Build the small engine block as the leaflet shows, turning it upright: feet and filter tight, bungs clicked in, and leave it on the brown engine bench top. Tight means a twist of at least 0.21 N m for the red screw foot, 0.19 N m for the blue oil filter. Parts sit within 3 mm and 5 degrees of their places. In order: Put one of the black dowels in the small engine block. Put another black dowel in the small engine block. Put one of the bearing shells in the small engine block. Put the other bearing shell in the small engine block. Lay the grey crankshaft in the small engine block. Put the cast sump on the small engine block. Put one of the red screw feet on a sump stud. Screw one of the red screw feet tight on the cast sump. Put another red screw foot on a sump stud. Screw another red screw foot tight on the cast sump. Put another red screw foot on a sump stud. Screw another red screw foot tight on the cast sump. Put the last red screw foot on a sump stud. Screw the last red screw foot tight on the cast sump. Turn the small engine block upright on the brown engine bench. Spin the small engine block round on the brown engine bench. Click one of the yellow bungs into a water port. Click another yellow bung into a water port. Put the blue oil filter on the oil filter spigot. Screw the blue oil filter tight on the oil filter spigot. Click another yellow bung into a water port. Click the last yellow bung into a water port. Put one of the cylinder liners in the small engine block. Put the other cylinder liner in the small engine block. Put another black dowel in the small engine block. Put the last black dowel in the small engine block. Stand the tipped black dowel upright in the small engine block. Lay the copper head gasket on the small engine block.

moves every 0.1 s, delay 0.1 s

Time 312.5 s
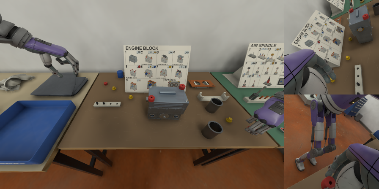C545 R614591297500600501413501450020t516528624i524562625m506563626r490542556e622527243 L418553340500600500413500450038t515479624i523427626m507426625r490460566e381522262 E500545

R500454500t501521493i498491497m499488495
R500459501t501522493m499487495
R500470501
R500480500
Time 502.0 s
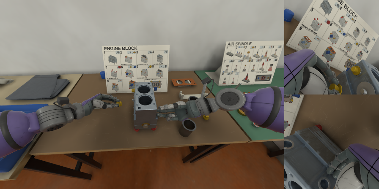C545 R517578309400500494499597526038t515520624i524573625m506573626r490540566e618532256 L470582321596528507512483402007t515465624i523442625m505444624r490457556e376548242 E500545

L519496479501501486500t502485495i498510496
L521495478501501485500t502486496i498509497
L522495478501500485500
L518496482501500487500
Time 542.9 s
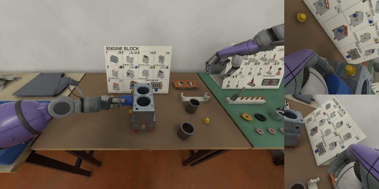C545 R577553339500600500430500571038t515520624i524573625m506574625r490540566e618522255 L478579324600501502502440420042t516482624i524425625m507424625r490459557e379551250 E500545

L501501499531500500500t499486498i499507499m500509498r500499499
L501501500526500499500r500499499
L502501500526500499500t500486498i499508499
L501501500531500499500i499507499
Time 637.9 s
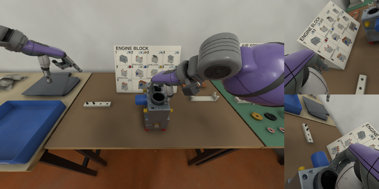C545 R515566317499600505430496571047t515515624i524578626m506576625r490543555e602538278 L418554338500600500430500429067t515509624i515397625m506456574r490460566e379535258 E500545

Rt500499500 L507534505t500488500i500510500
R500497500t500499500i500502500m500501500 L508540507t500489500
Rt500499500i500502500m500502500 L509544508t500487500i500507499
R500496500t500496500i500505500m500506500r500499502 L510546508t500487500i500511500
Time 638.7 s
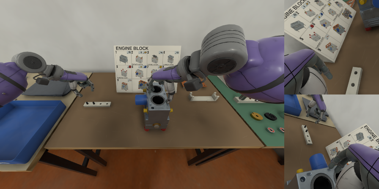C545 R515560317499600505430496571072t515503624i524590625m506590625r490542560e602535279 L425588344500600499429500429023t515479625i515424626m506456574r490460566e382547260 E500545

R530484510499500499500m500499500r500499505 L503516502t501492498i501510498m500500499r500500499e502503503
R543490514t500501500r500499504 L502508501t500499500i500503500m499500500
R548495516499500500500m500499500 Lt500497500i500504500m499500500
R549499517498500500500 Lt501493499i501508499m500500499
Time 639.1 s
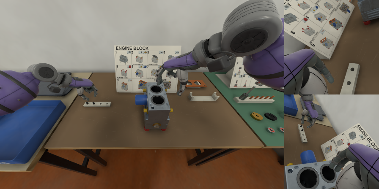C545 R526554321500600504430497571072t515503624i524590625m506590625r490541565e607533273 L426594345500600500429500429013t515473624i516433625m506457574r490460566e383548260 E500545

R549500517 L500500500t502478493i503522492m501500497r500500497
R548499517499500500500 Lt500498500i500502500m500500501r500500501
R550498518499500500500e511495481 Lt499507502i498492502r500500501
R548498517 Lm500500502
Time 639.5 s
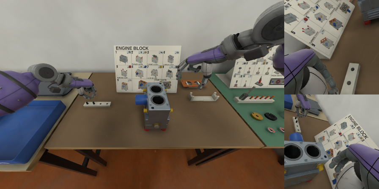C545 R549554329499600502429498571071t515504624i524589625m506589625r490540566e615532260 L426594345500600500429500429000t516463622i517444623m506457573r490460565e383548260 E500545

R549498517499500499500
R547500516 Lt500502500
R542500515499500500500
R532499511
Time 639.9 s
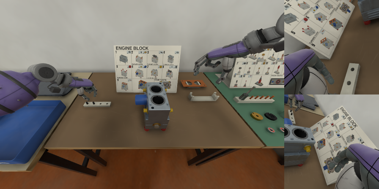C545 R567553335500600501429499571071t515504624i524589625m506589625r490540566e617532258 L426594345500600500429500429012t515473624i515434625m506457574r490460566e383548260 E500545

R520499507
R509500503
hold
hold
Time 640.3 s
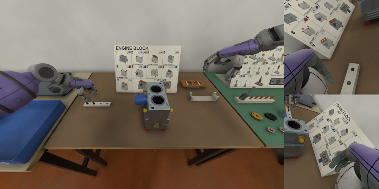C545 R577553338499600500429499571071t515504624i524589625m506589625r490540566e617532258 L426594345500600500429500429012t515473624i515434625m506457574r490460566e383548260 E500545

hold
L499503500
L498507500500501500500
L497513500
L496518500
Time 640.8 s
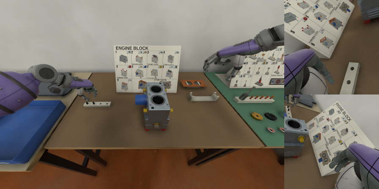C545 R577553338500600500429499571071t515504624i524589625m506589625r490540566e617532258 L426596345500600500429500430012t515473624i515434625m506457574r490460566e383549260 E500545

L497520499501500500500
L499518500
L499514500
L500509500
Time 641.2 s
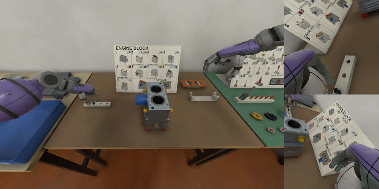C545 R577553338500600500429499571071t515504624i524589625m506589625r490540566e617532258 L425604345500600501429501430012t515473624i515434625m506457574r490460566e384552260 E500545

L500504500
L500501500
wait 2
Lt500495500i501504500
hold
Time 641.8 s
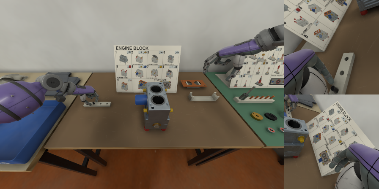C545 R577553338500600500429499571071t515504624i524589625m506589625r490540566e617532258 L425606345500600501429501430012t515473624i515434625m506457574r490460566e384552259 E500545

Li500504500
Lt500496500i500504500
Li500504500
Lt499497500i500504500
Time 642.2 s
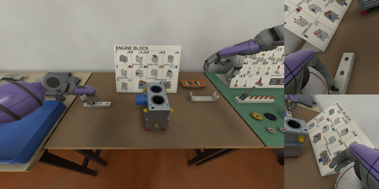C545 R577553338500600500429499571071t515504624i524589625m506589625r490540566e617532258 L425606345500600501429501430004t515467624i516439625m506457574r490460566e384552259 E500545

Lt499496500i500504500
Lt500496500i501504500
Lt501500500i500501500
Lt501495498i501506498m500500499r500500499
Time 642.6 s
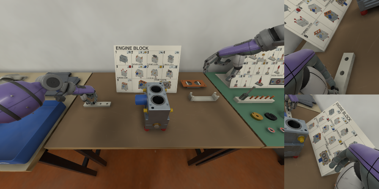C545 R577553338500600500429499571071t515504624i524589625m506589625r490540566e617532258 L425606345500600501429501430000t515465625i516442626m506457574r490460566e384552259 E500545

Lt501490496i502511496m500500497r500500497
Lt501486495i502513495
L500499500m500500497r500500497
L500497500i502513495m500500497r500500497
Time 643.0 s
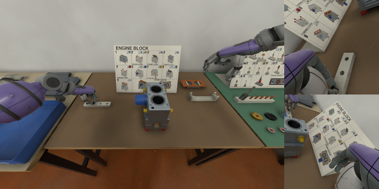C545 R577553338500600500429499571071t515504624i524589625m506589625r490540566e617532258 L425606345500600501429501430000t515463624i516444625m506457572r490460563e384552259 E500545

L500492500m500500497
L500488500m500500497r500500497
L500488500m500500497r500499497
L500491500
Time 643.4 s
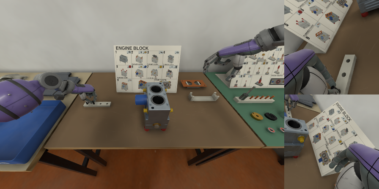C545 R577553338500600500429499571071t515504624i524589625m506589625r490540566e617532258 L425602345500600501429501430000t515463624i516444625m507456568r490460560e383551259 E500545

L500495500m500500497r500499498
hold
Lm500500497r500499498
hold
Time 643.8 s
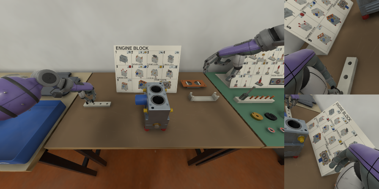C545 R577553338500600500429499571071t515504624i524589625m506589625r490540566e617532258 L425600345500600501429501430000t515463624i516444625m507456565r490459557e383550259 E500545

hold
L506497497m500499499r500499499
L513493494500499500500
L524487489500498500500
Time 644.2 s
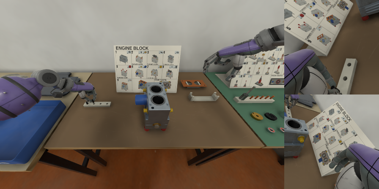C545 R577553338500600500429500571071t515504624i524589625m506589625r490540566e617532258 L426599344500600501429501430000t515463624i516444625m507456563r490457556e383550259 E500545

L534482485500497500500
L540479482500496500500e498492501
L542478481500496500500
L542477480500496499500
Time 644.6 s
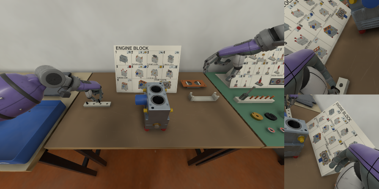C545 R577553338500600500429500571071t515504624i524589625m506589625r490540566e617532258 L441592338500600501432501426000t515463624i516444625m507455563r490457555e382548259 E500545

L544476480500496499500
L543476480500496499500
L544477480500497499500
L544477480499497500500
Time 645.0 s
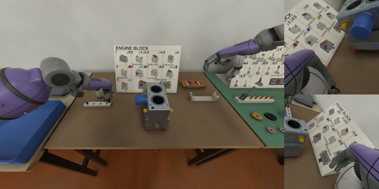C545 R577553338500600500429500571071t515504624i524589625m506589625r490540566e617532258 L459582329501600502437502422000t515463624i516444625m507455563r490457555e384547263 E500545

L544477481499496500500
L544477480500496500500
L543477481500496499500e527496532
L543477481500496499500
